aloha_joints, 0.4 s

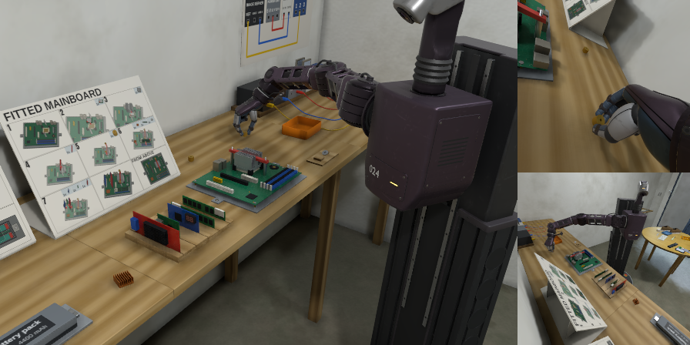R joints 99 117 -116 43 137 -60 -74, 92 -717 41, 0 0 -100, 96 -26 0, 9, tips 13 27 104, 20 51 105, 5 48 105, -8 34 48, -18 34 44. Torso joints 602. Base. Camera 776 696 651, -42 -80 -43, -89 44 5
[1.731, 2.044, -2.016, 0.748, 2.391, -1.045, -1.293, 0.11, 0.013, 0.027, 0.104, 0.020, 0.051, 0.105, 0.005, 0.048, 0.105, -0.008, 0.034, 0.048, -0.018, 0.034, 0.044, 0.602, 0.000, 0.000, 0.000]

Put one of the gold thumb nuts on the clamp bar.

[1.572, 2.186, -1.834, 1.240, 2.275, -0.948, -1.166, 0.00, 0.014, 0.043, 0.098, 0.018, 0.042, 0.102, 0.004, 0.040, 0.101, -0.008, 0.035, 0.048, -0.018, 0.035, 0.043, 0.604, 0.000, 0.000, 0.000]
